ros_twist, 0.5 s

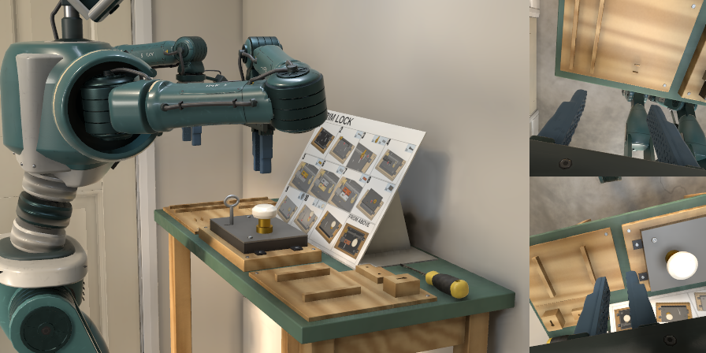R 347 -146 202, 0 0 -100, -2 100 0, 19. L 348 296 192, 0 0 -100, 0 -100 0, 66. Base. Camera -223 -1514 477, 38 90 -20, 92 -39 0

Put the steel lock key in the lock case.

finished: true
